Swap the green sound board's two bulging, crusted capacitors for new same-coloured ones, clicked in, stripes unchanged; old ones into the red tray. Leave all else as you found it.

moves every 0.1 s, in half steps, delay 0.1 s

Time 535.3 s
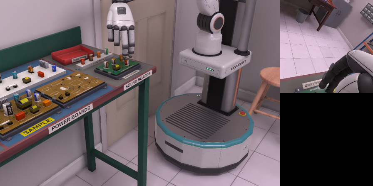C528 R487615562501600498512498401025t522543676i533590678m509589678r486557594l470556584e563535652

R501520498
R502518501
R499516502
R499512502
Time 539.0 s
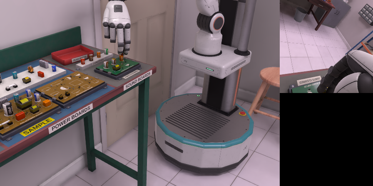C528 R481612564497600495511496401005t522551676i534577678m509578678r485561580l469559572e562535653

R426500549484508526500i499497499
R420500553483508527500t500505499r500500501
R419502554482508529500
R418504552482508529500t500506498
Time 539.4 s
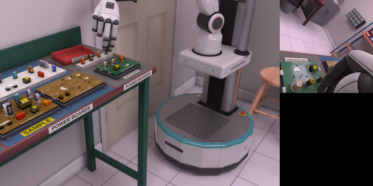C528 R464612574478596485507486401005t522551676i534577678m509578678r486561580l469559572e562533658

R420504553483508527500i499496499r500500499
R420504553483508527500
R418504552482508529500
R423506547483508527500
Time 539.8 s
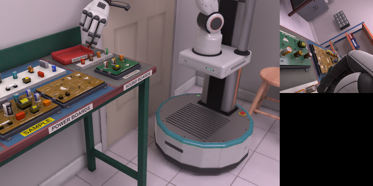C528 R445613585458587475506475403005t522551676i534577678m509578678r486561580l469559572e560533663

R424514546486508527500
R439530526490506519500
R455548508493504512500
R473548495
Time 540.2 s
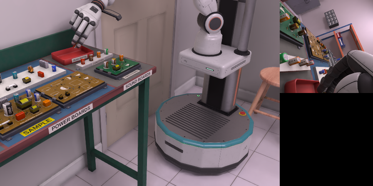C528 R429617592444577469506466406005t522551676i534577678m509578678r486561580l469559572e553537665

R488536493
R497524494
R500518496t501504499i499497499m500497499
R501508498t500501500i500499500m500499500
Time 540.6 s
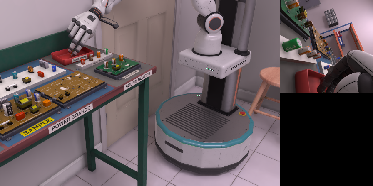C528 R426625591443576469506466406005t522551676i534577678m509578678r486561580l469559572e548540664

Rt500499500i500501500m500501500
Rt500499500i500501500m500502500
Rt500498500i500502500m500502500
Rt500498500i500502500m500503500
